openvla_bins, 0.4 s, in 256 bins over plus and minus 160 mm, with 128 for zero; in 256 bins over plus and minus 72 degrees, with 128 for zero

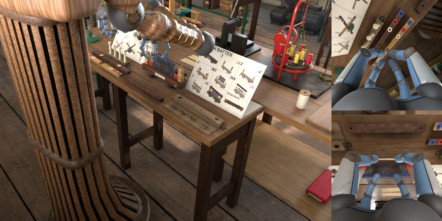R -63 -321 1807, 0 81 59, 6 -58 81, 71, tips 0 -45 179, 45 0 179, 0 45 178, -45 0 179. L -362 -494 1978, -1 82 57, 55 48 -68, 23, tips 0 22 179, 21 0 178, 0 -21 178, -21 0 178. Base. Camera 1821, 1 -82 -57

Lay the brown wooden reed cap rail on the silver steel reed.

93 202 142 128 128 128 93 128 128 128 128 128 128 128 128 128 128 128 128 128 128 128 128 128 128 31 128 128 128 128 128 128 128 128 128 128 128 128 128 128 128
